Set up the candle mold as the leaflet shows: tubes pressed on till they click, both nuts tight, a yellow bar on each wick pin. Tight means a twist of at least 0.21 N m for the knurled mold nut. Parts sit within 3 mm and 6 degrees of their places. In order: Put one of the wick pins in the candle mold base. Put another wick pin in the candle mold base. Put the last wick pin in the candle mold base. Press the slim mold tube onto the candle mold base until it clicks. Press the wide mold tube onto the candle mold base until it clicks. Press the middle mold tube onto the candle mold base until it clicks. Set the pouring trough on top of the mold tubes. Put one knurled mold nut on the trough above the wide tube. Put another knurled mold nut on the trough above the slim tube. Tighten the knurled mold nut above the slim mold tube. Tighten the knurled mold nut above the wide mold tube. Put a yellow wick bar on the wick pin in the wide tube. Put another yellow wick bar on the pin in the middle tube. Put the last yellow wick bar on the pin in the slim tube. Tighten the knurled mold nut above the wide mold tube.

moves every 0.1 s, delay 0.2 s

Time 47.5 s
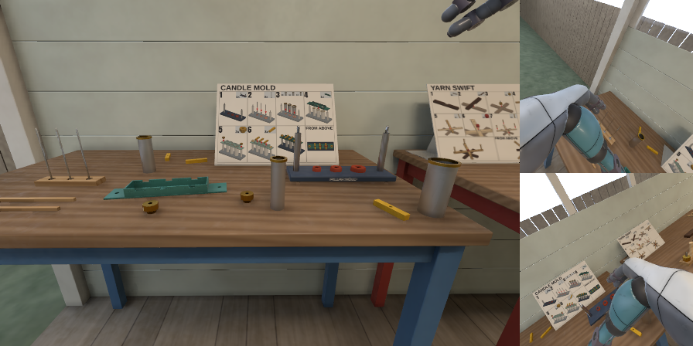C519 R560476335439557556569504572119t521487652i530630654m506630655e648528259 L381478338550559563583489445119t521513652i530370654m506370654e326522222 E507519

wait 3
R500501500 L500501500
Re501499497 Le499501501
hold
Re502496495 Le499499501
Re503497494 Le498500502
hold
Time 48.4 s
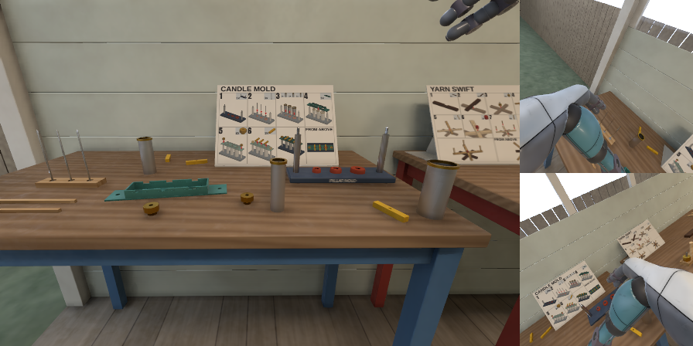C519 R560477335439556556569504572119t521487652i530630654m506630655e649529258 L381479339550559563583489445119t521513652i530370654m506370654e326524222 E507519

R500501501e503496493 Le499501502
Re504494492 Le498501502
Re503493491 L500500501e498500503
Re504494490 Le498502504
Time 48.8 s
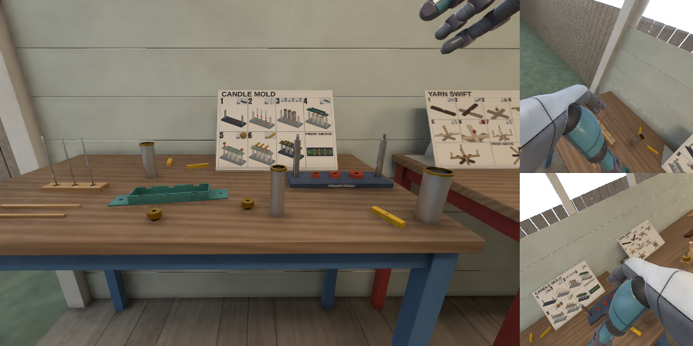C519 R560481337439557556569504572119t521487652i530630654m506630655e650532257 L381483340550559563583489445119t521513652i530370654m506370654e326528225 E507519

Re504493490 Le499503504
Re504493490 Le499503504
Re504492489 Le500503504
Re504490487 Le500504505
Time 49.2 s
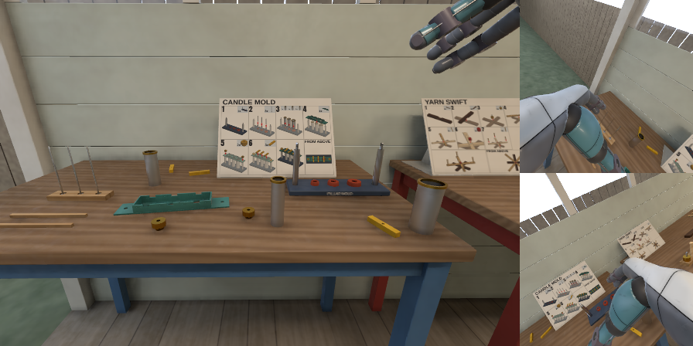C519 R561488339439556556569504572119t521487652i530630654m506630655e652536255 L382490343550559563583489445119t521513652i530370654m506370654e325536229 E507519

Re504491487 Le501506507
Re504490487 Le502506507
Re504489486 L500501501e503506507
R500501501e504488486 Le504506507
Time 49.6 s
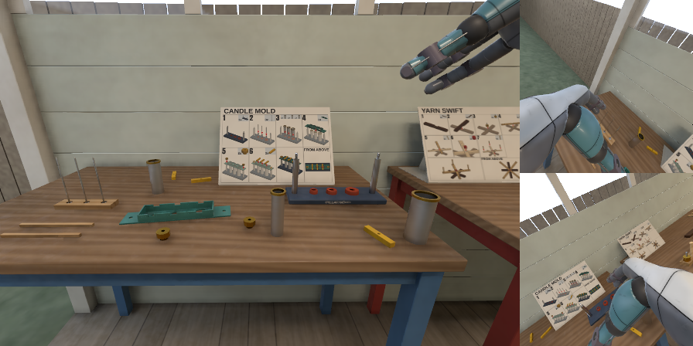C519 R561498342439556556569504572119t521487652i530630654m506630655e654541254 L382500346550559563583489445119t521513652i530370654m506370654e326547234 E507519

Re504488486 Le504507506
Re503489487 Le505506505
Re503488487 L500500500e505505504
Re503487487 Le506504503
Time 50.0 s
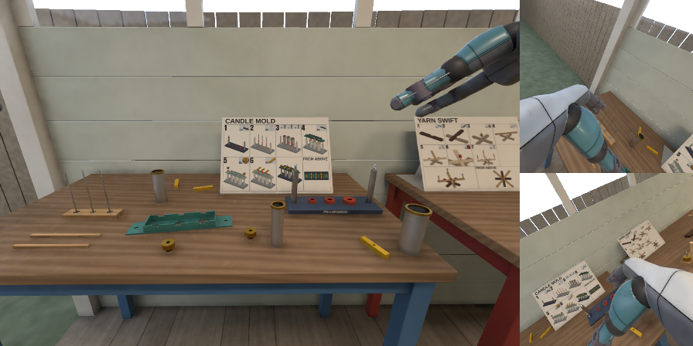C519 R562508345439557556569504572119t521487652i530630654m506630655e656546251 L382510349550559563583489445119t521514652i530370654m506370654e328560240 E507519

Re503487487 Le506504502
Re503487488 Le506503501
Re502489490 Le506503500
R500500501e502488490 Le506502499
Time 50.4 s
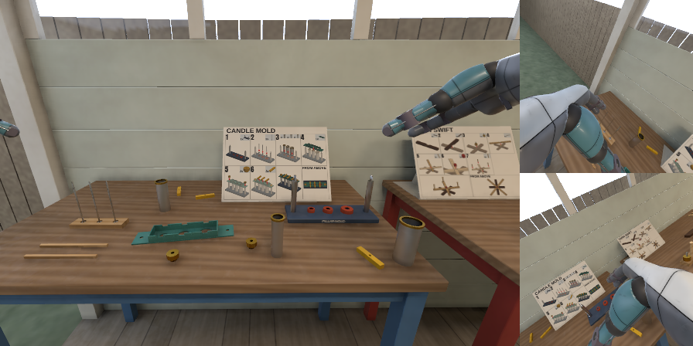C519 R562518348439557556569504572119t521487652i530630654m506630655e658551248 L383520352550559563583489445119t521514652i530370654m506370654e331573245 E507519

R501500501e502487489 Le506502498
Re502487489 L500500500e507501498
Re502486489 Le507501497
Re502486490 Le507501496
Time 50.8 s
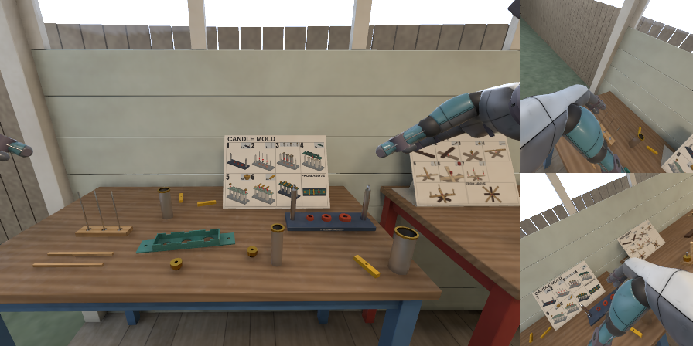C519 R562526351439557555569504572119t521487652i530630654m506630655e659553245 L383527354550559563583489445119t521514652i530370654m506370654e334582247 E507519

Re502487491 Le507501496
Re501487491 Le507500496
Re501486491 Le507499495
Re501486491 Le507499494
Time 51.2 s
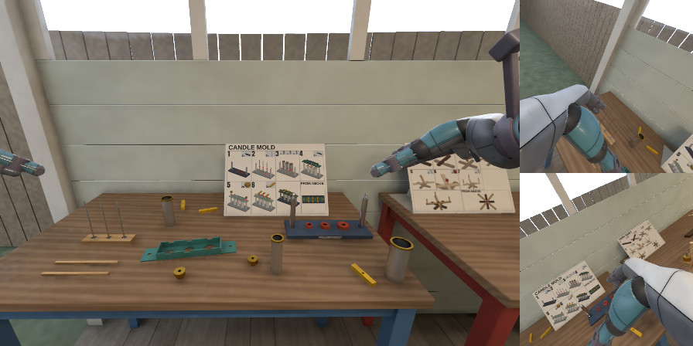C519 R563536353439557555569504572119t521487652i530630654m506630655e660558244 L383538356550559563583489445119t521514652i530370654m506370654e337593248 E507519

Re501486492 Le507499494
Re501487492 Le507499494
Re501487493 Le507498494
R500500501e501487493 L500499500e507498493
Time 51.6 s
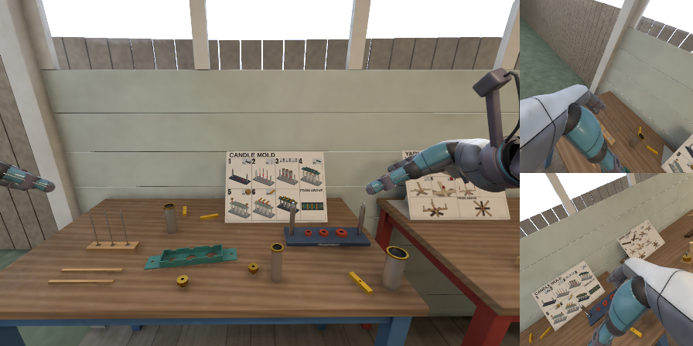C519 R563545355439557555569504572119t521487652i530630654m506630655e661561242 L384547359550559563583489445119t521514652i530370654m506370654e341602248 E507519

Re501486493 Le508498493
Re501485492 Le508497492
Re501485492 Le508497491
Re500485493 L500500500500500500500e509497491
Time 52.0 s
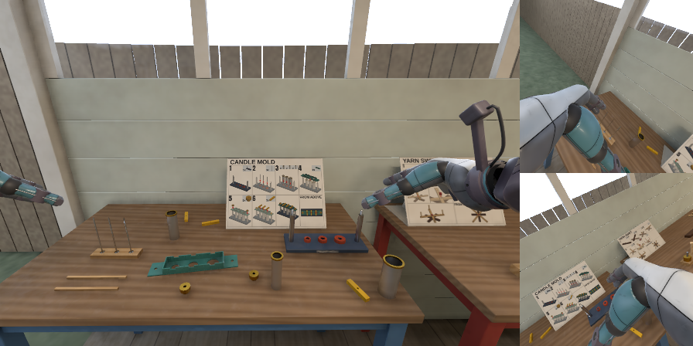C519 R563553357439557555569504572119t521487652i530630654m506630655e661564240 L384555361550560563583489445119t521514652i530370654m506370654e344610247 E507519

Re500485493 L500500500e509497491
Re500485493 Le509495491
R501500500500501500500e500484493 Le509495490
Re500483493 L500500500e509494489
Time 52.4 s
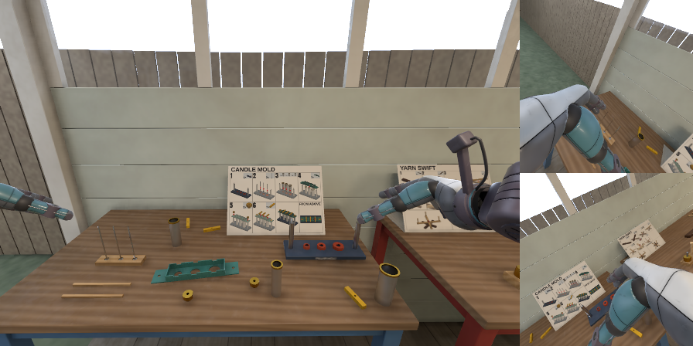C519 R563563360439557555569504572119t521487652i530630654m506630655e662567240 L384565363550559563583489445119t521514652i530370654m506370654e348618246 E507519

Re499483493 Le510494489
Re499485494 L500499500e509494490
R500500500e499487495 Le508494491
Re499489496 Le507495492
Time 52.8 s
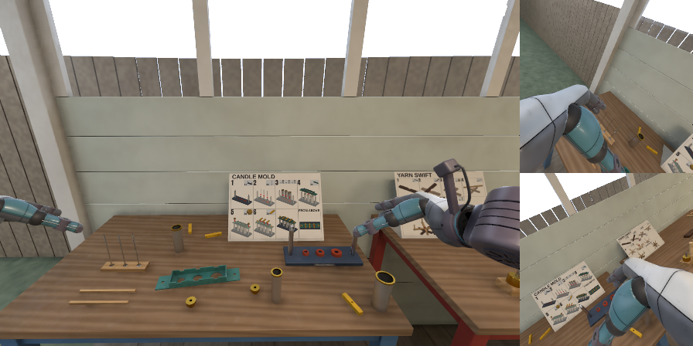C519 R564573363439556556569504572119t521487652i530630654m506630655e662570240 L385575366550559563583489445119t521514652i530370654m506370654e353625244 E507519

Re499489496 Le506495493
Re499490496 Le505495494
R500498500e499491497 L500498500e505495495
Re499492497 Le505496495
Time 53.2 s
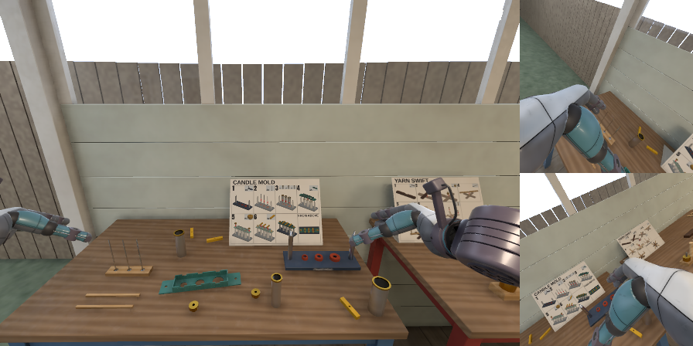C519 R564581366439557556569504572119t521487652i530630654m506630655e662572241 L385583370550560563583489445119t521513652i530370654m506370654e357631244 E507519

R500499500 L500498500
Re499494498 Le503497496
R500499500
Re499494498 Le503497497
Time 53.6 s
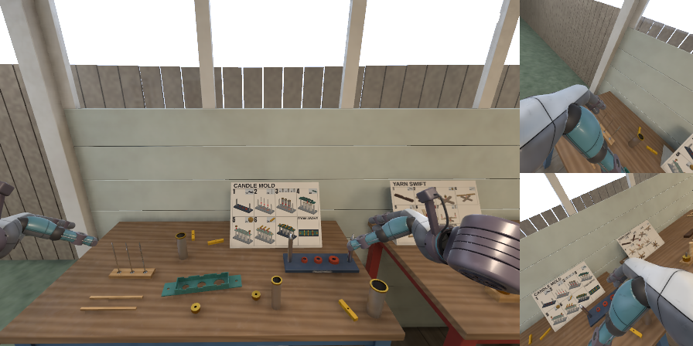C519 R565585369439556556569504572119t521487652i530630654m506630655e662573242 L385587372550560563583489445119t521514652i530370654m506370654e359634244 E507519

R500501500 L500501500
hold
R500501500
hold
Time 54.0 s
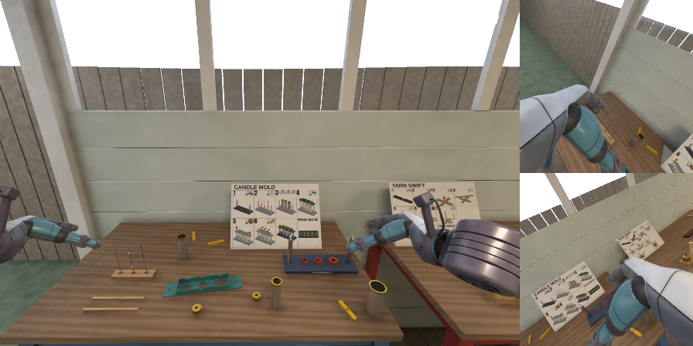C519 R565587370439556556569504572119t521487652i530630654m506630655e662574243 L386589374550559563583489445119t521514652i530370654m506370654e360636245 E507519

hold
hold
R500498500
R500490499501500500500e496510499 L500491499501500500500e509501504
R499478499e490519498 L500479499502500500500e519499510
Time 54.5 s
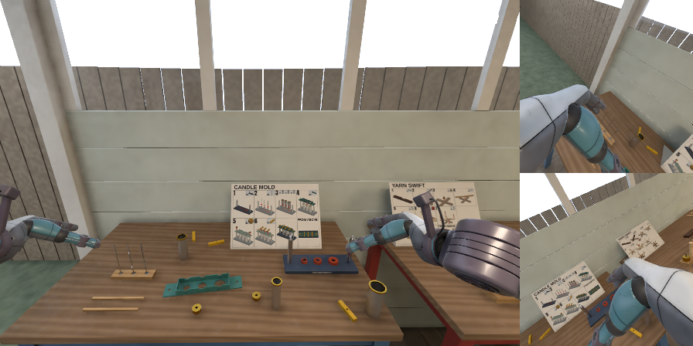C519 R565588370439557556569504572119t521487652i530630654m506630655e662574243 L386589374550560563583489445119t521514652i530370654m506370654e360635245 E507519

R500470499502500500500e485521497 L500470499502500500500e524493514
R501470499e481522498 L500470499e524489515
R500474499e477524499 L500473499500500500500e524488514
R500481500e473525499 L500480500e525489510
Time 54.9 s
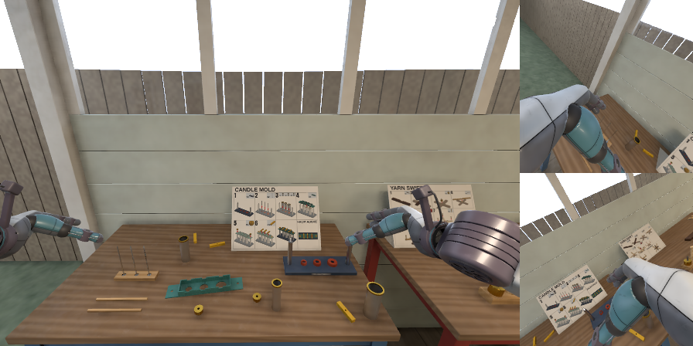C519 R565584374439556557569502572119t521487652i530630654m506630655e659586246 L386587377550558565583490445119t521514652i530370654m506370654e367640253 E507519

R500494501499500500500e471526496 L500493501498500500500e527492505
R499508502498500500500e471531497 L500505502e525499502
R500511502498501500500e480525500 L500508502498499501500e515503502
hold
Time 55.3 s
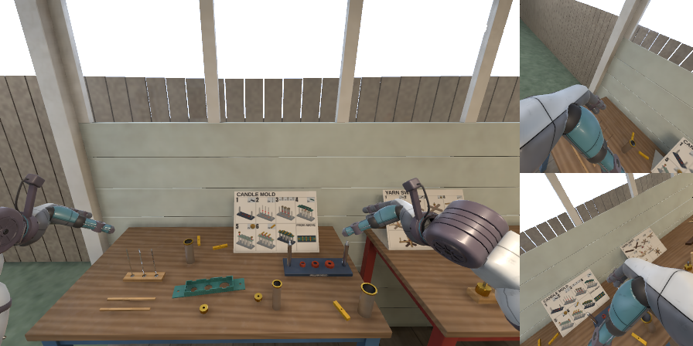C519 R567586384439555556569503572119t521487652i530630654m506630655e649607256 L388589388550558564583490445119t521514652i530370654m506370654e379647268 E507519

hold
R499495499
E500501
E496516
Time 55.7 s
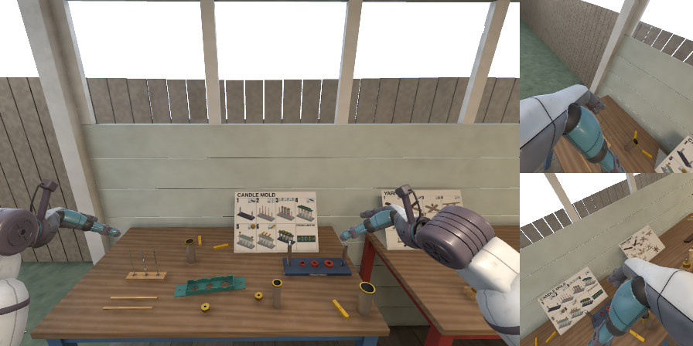C519 R567591387439556556569504572119t521487652i530630654m506630655e644615257 L388593390549560563583489445119t521514652i530370654m506370654e383649270 E507519

E488545
E478578
E472603
E470610
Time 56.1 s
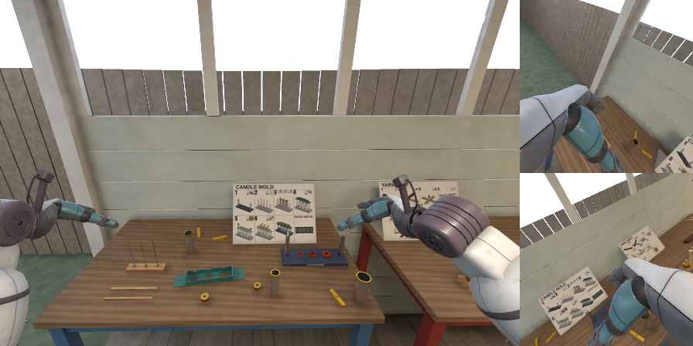C522 R564589388438556555568504573119t521487652i530630654m506630655e644613260 L385591388548560564584489447119t521514652i530370654m506370654e383647268 E506523

E473598
E481568
hold
hold
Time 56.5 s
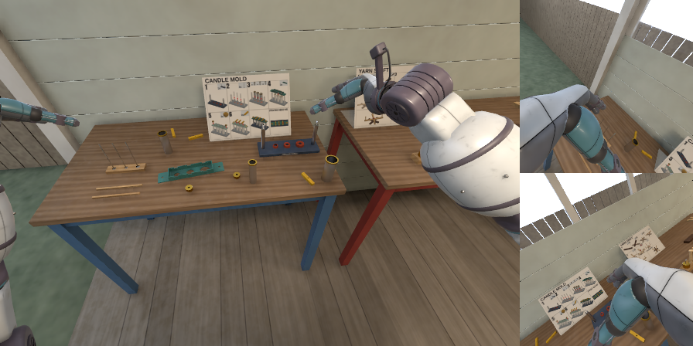C547 R543578397432556547559504581119t521487652i530630654m506630655e639602281 L365580375540560570590489458119t521514652i530370654m506370654e378636255 E499548

hold
hold
hold
hold
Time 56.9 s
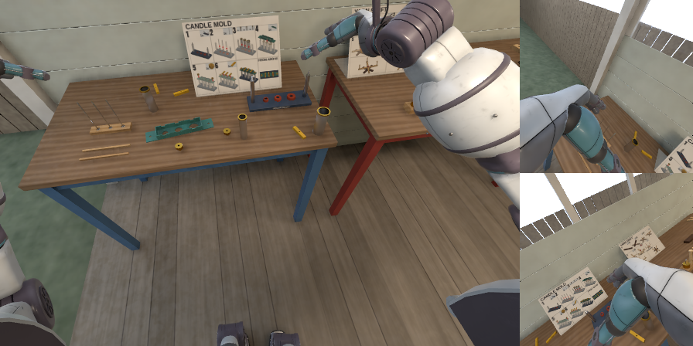C555 R537575400430556544555504583119t521487652i530630654m506630655e636599287 L360577371537560571592489461119t521514652i530370654m506370654e377634252 E497555

hold
B503501501
B511502502
B521503504
B532505506
B541506508
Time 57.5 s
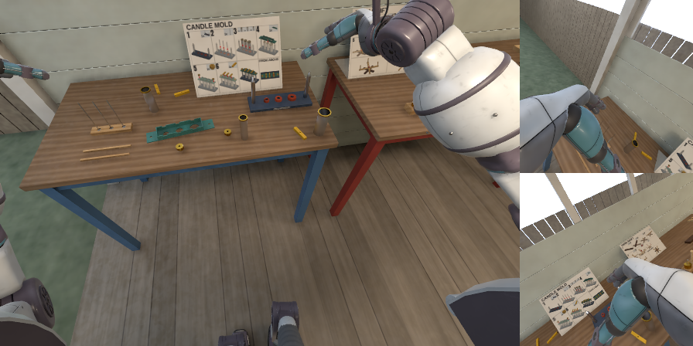C555 R537575400430556544555504583119t521487652i530630654m506630655e636600289 L360577371537559572592490461119t521514652i530370654m506370654e377634253 E497555

B549508509
B555509510
B560510512
B563511513
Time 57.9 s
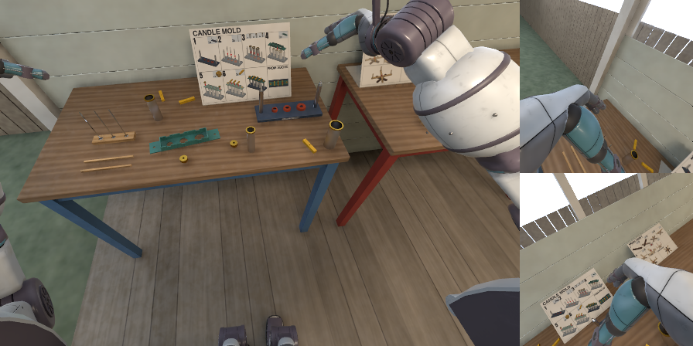C555 R537575400430556544555504583119t521486652i530630654m506630655e636599288 L360577371537560571592489462119t521514652i530370654m506370654e377634252 E497555

B566511513
B567511513
B566511513
B564511512
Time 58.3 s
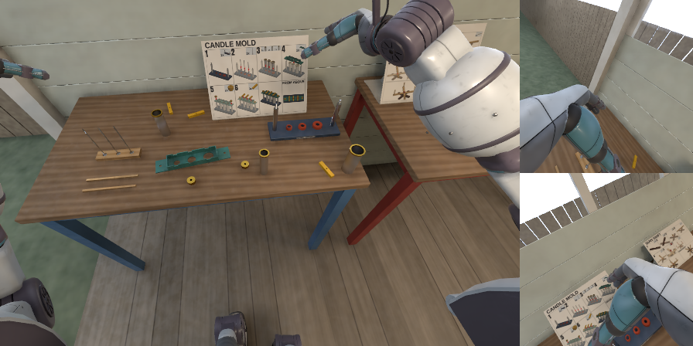C555 R537575400430556544555504583119t521486652i530630654m506630655e638599283 L360577371537560571592489461119t521514652i530370654m506370654e378634249 E497555

B560510511
B554509510
B547507509
B540506508
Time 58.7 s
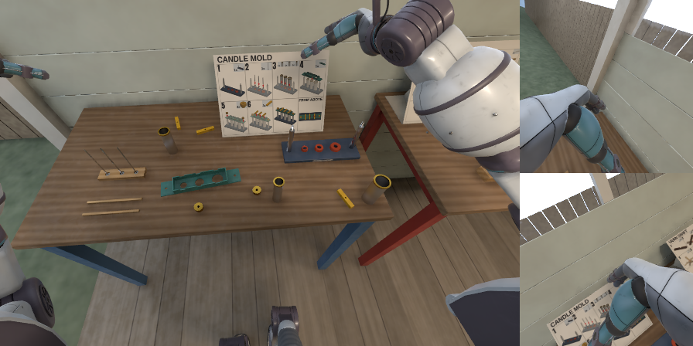C555 R537575400430557544555504583119t521486652i530630654m506630655e637599283 L360577371537560571592489461119t521514652i530370654m506370654e378633249 E497555

B531505507
B522504504
B511502502
hold
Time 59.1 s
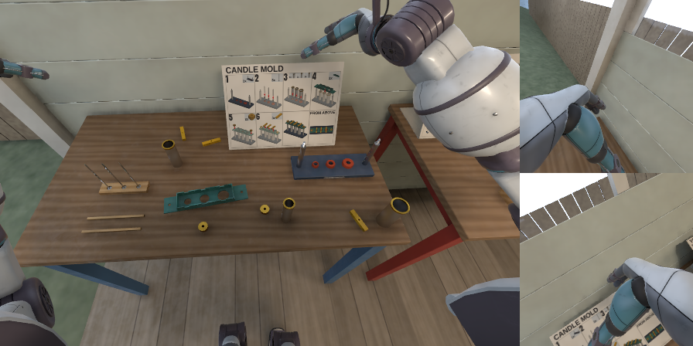C555 R537576400430557544555504583119t521486652i530630654m506630655e636599286 L360577371537560571592489461119t521514652i530370654m506370654e377633251 E497555

hold
hold
hold
hold
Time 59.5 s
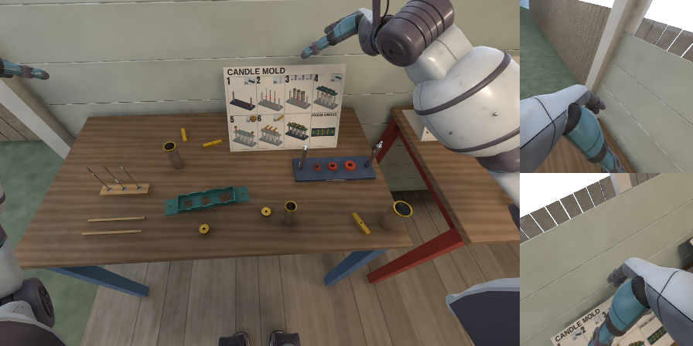C555 R537575400430556544555504583119t521486652i530630654m506630655e636599288 L360577371537559571592489461119t521514652i530370654m506370654e377634253 E497555

hold
hold
hold
hold
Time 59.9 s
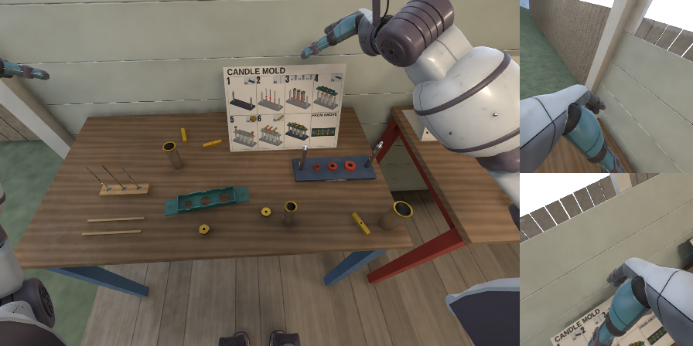C555 R537575400430557544555504583119t521486652i530630654m506630655e637599287 L360577371537560571592489461119t521514652i530370654m506370654e378633252 E497555

hold
Lm500501500
Li497500500m500518500
Li494500500m500549485
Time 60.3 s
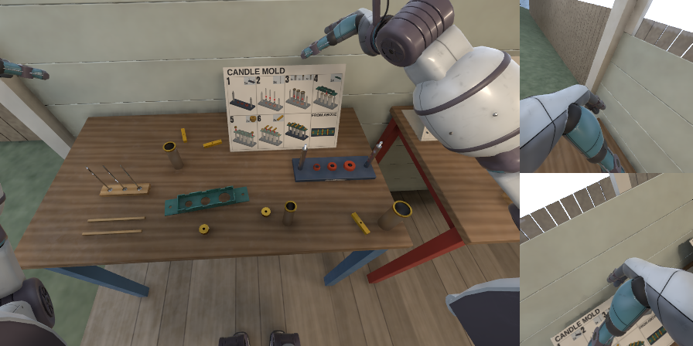C555 R537575400430556544555504583119t521486652i530630654m506630655e636599288 L360577371537560571592489461119t521514652i530370654m506370654e377634252 E497555

Li493500499m502566457
Li495500499m503552443
Lm503524457
Lm501506481
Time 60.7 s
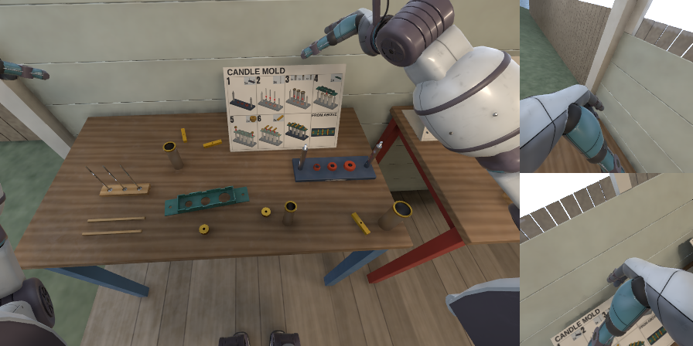C555 R537575400430556544555504583119t521486652i530630654m506630655e636599287 L360577371537560571592489461091t521514652i523371653m507433624e377634252 E497555

Lm500501494
hold
Lm500500499
hold
Rt500501500i500499500m500499500 Lt500499500i500507502
R505503500499498498500t500504501i500496501m500495500 L500503499t500496501i500512502
R511506500498495495500t500507501i500493501m500492500 L501506498499500501500t500493501i500514501
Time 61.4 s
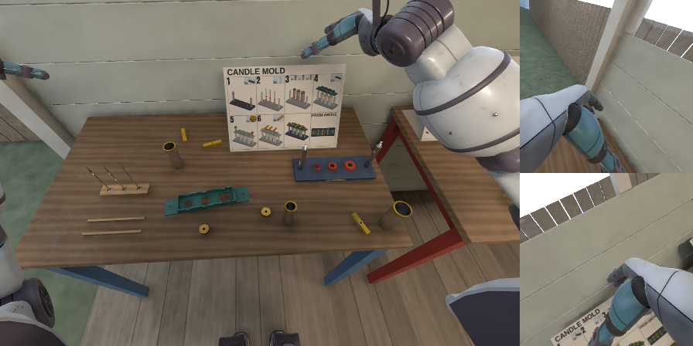C555 R537575400430556544555504583119t521486652i530630654m506630655e636599287 L360577371537560571592489461085t521514652i522371653m509446593e377633252 E497555

R517510499497491492500t500509501i500491501m500490500 L502508497498500502500t500491501i500512500
R522513498496489490500t500510500i500490500m500490500 L503509496498501502500t500490500i500510500
R525515498496488488500t500511500i500490500m500490500 L503512495498501502500t499489500i499510499
R525515499496487488500t500511500i500490500m500489500 L502514494497501502500t500489500i500510493
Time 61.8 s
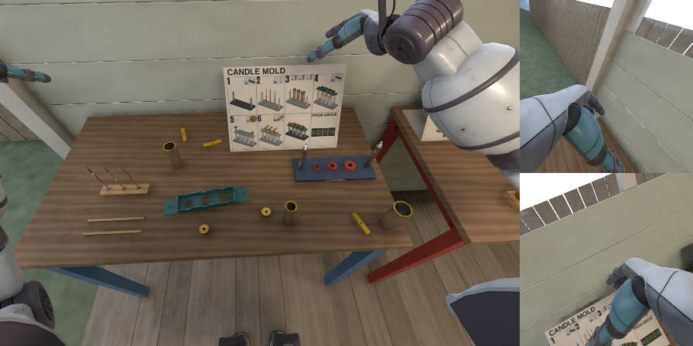C555 R541578400431562537549502587108t522494653i530621655m506622654e641595285 L360579370536561570592490462069t522506653i522387654m509446593e378634251 E497555

R525515499495487488500t500511500i500490500m500489500 L502516494497500503500t500489500i501510488
R525515499495487488500t500511500i500490500m500489500 L503518494497500503500t500491498i502509484
R524516498496487487500t500511500i500490500m500489500 L503519493496501503500t501490491i503509488
R525516498497487487500t500510500i500490500m500489500 L503519493496501503500t502489484i502509494
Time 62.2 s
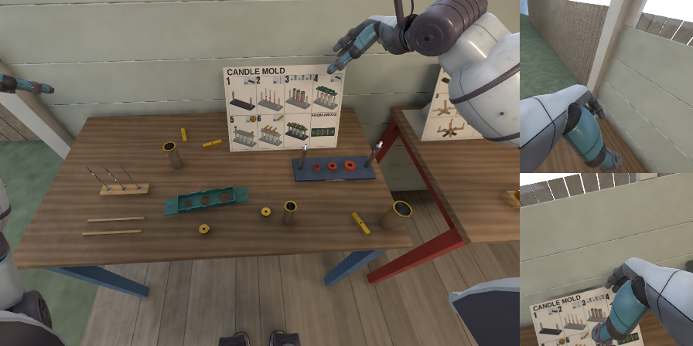C555 R552585399438576521533501594080t522508653i530608655m506608654e648586281 L361585368535565568592492461048t522493653i522402647m509446593e378636246 E497555

R524516498497487487500t500509500i500489500m500489500 L503518493496501504500t502490483i501509498
R524517498498487487500t500508500i500495500m500495500 L504519493496501504500t501491489i501510500
R523516498499487487500t500502500i500496500m500497500 L503519493496501503500t501491495i501505500
R524517498500488487500t500502500 L503520493496501503500t500491499i501505500
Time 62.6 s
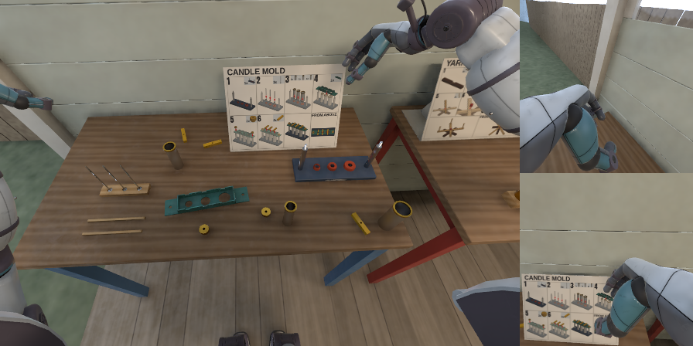C555 R563593397452587506514501599054t522520653i530595655m506594655e652580279 L362594365532570564592494460028t524478638i525413636m509446593e379638240 E497555

R524516498500488487500t500502499i500495499m500498499 L503519493497501503500i500503500
R523516497501487487500t499500500i500499500m500499500 L503518492497500503500t500494500i500503500e500502484
R523517497502487487500t500501500 L503518492496500503500t500498500
R523517496502487487500 L504519493496501504500t500498500
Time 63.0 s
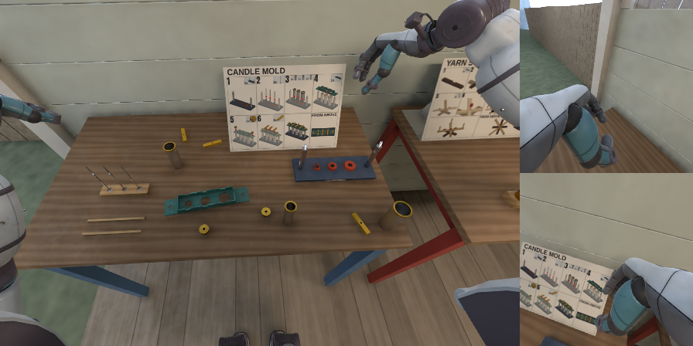C555 R574601396469595498495501600046t522525653i530590655m506591654e654577277 L364602361529575559591497459014t524468634i526421636m509446593e380640233 E497555

R523517496503488488500e507491491 L504520493496501504500t500497500
R523518496503488488500 L503519493496501503500t500500499i500501499
R524517496504487488500 L503518493497501503500t501497498i501504498m500500498
R523518495505487488500 L503519493497501503500t500499500i500500499m499500500
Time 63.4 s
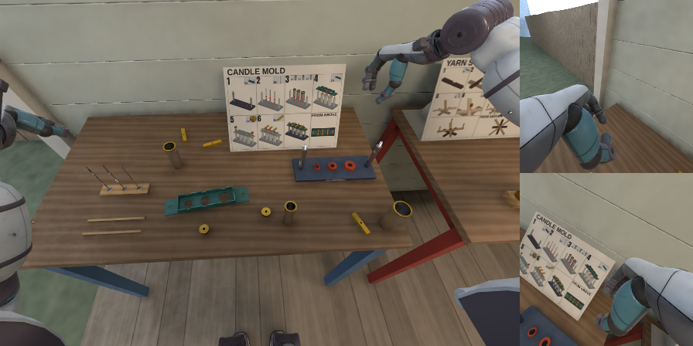C555 R585609394489599497476500597045t521525653i530590655m506591654e656574274 L365611358525580555591500459009t524464634i526422636m509446593e380641227 E497555

R524518495506488488500 L504520493496501504500t500499500i500501500m499500500
R524517495506488489500 L504519493496501504500t500499501i500498501m500500501
R524519495507487489500 L503519493497500503500i500499501
R524519495508487489500 L503519493497500503500
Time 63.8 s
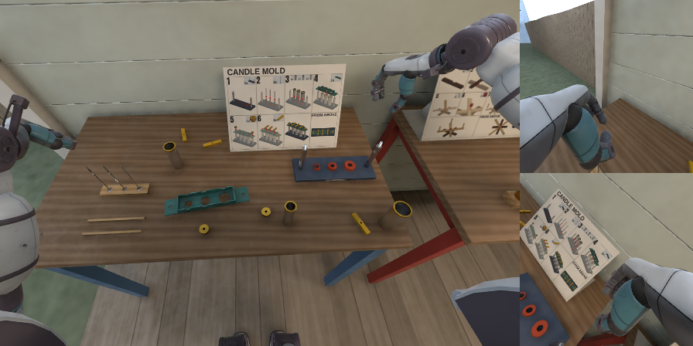C555 R596616393507600504457499590045t521525653i530590655m506591654e660572268 L366619354522584550590502457007t524462633i527424634m508446592e381642221 E497555

R524519494508488489500 L503518493496501503500
R524518494508488490500 L504518493496501503500e499499488
R523517495507488490500 L503516494497500503500
R523517495507488491500 L503515495498500503500
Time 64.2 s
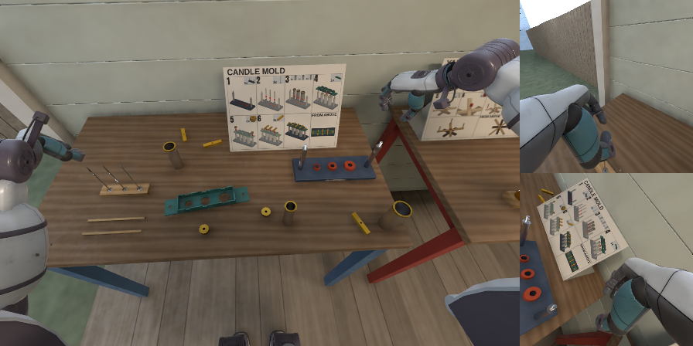C555 R607624391521596518441498580045t521525653i530590655m506591654e664568260 L368628351518587546590504456006t525461634i527423635m508446593e383643216 E497555

R519515496506490493500 L502512496498501502500
R514511497504493494500 L502511496498501502500
R507506498502496496500 L501509497498500502500
L501507498
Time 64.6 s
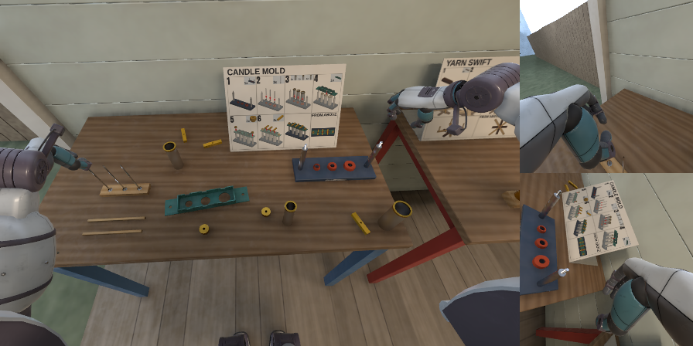C555 R617631389529590532427499569045t521525653i530590655m506591654e666563254 L369634349515589542589506455006t525461634i527423635m508446593e383643212 E497555

L500504499
hold
hold
hold
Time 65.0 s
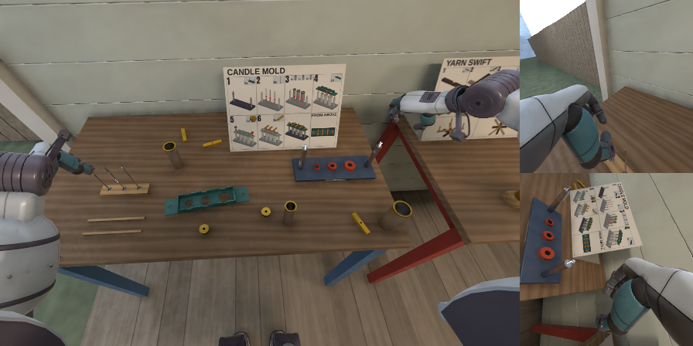C555 R619633389531588535425500566045t521525653i530590655m506591654e667562253 L369637348513590541589507455006t525461634i527423635m508446593e384643210 E497555

L501507501499500500500t500497500i500503500
L501515501t500498499i500502499
L501518501t500493497i501507497m500500497
L500515500t499498500i500501500m500500501
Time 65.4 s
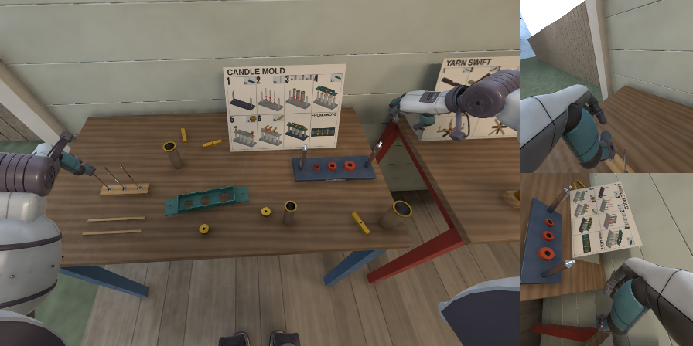C555 R619633389531588535425500566045t521525653i530590655m506591654e667562253 L369638348513591540589507455006t525461634i527423635m508446593e384643210 E497555

L500509500t500497499i500503499m500500499e500500494
Lt500502502i500498502m500500502e498499497
Li500499501
L500500500t500502501
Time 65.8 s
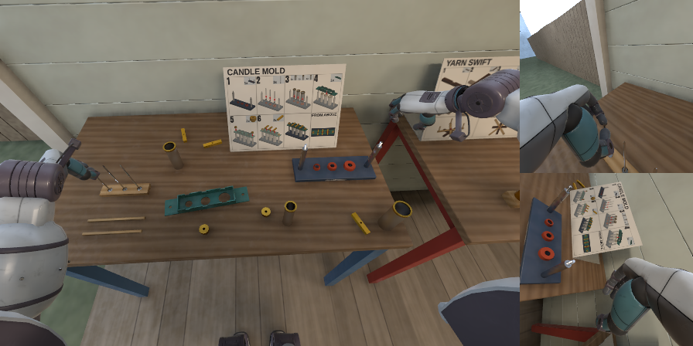C555 R619633389531588535425500566045t521525653i530590655m506591654e667562253 L369645348513591540589506455000t524456632i527427634m508446592e386644208 E497555

Lt500498500i500501500
Lt500494500i500505501
Li500505500
Lt500496500i501505500
Lt500496500i501505500
